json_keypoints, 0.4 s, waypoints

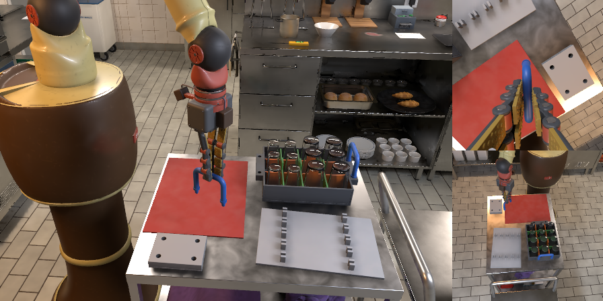R 443 -351 181, -1 -1 -100, -60 -80 2, 11. Base. Camera 461 -1072 699, 2 84 -54, 100 -2 0
{"arm": {"points": [444.1, -349.4, 301.3, 452.6, -338.5, 181.1, 433.6, -363.6, 181.6]}, "base": [0.0, 0.0, 0.000]}

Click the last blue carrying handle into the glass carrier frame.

{"arm": {"points": [510.5, -249.5, 311.1, 519.6, -245.7, 191.1, 501.2, -253.5, 191.1]}}
